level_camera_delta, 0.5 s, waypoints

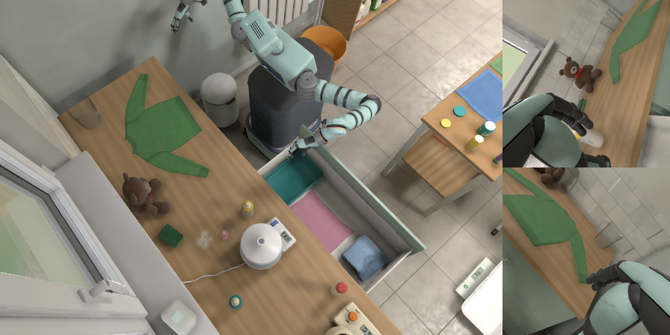R -342 1408 1302, 0 100 0, -73 0 -68, 81, tips 13 -10 103, 18 89 104, 3 90 105. L 173 1432 640, -22 94 -24, 95 26 15, 37, tips 13 -15 104, 17 -64 106, 4 -64 105. Base. Camera 1883, -1 93 38, 100 1 0

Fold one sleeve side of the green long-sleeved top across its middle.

R501500500500500500500 L500498503499503500499t500501500i500500499m500499500 B500500500
